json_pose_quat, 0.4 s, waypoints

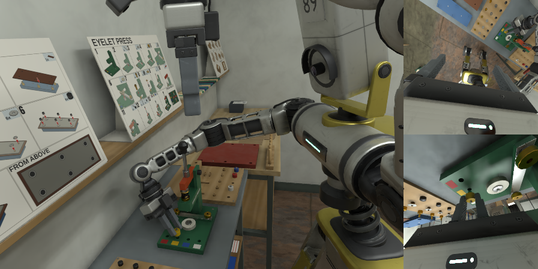R 473 -124 872, -44 29 -85, -54 -84 0, 20. L 376 147 1347, 0 0 -100, 0 -100 0, 110. Base. Camera 369 530 1429, -1 -94 -35, -100 4 -8
{"right": {"position": [0.473, -0.124, 0.872], "rotation": [0.078, -0.922, 0.273, 0.263], "gripper": 0.020}, "left": {"position": [0.376, 0.147, 1.347], "rotation": [0.000, 1.000, 0.000, 0.001], "gripper": 0.110}, "base": [0.000, 0.000, 0.000]}

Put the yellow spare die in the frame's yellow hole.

{"right": {"position": [0.473, -0.125, 0.861], "rotation": [0.080, -0.921, 0.273, 0.267], "gripper": 0.000}}
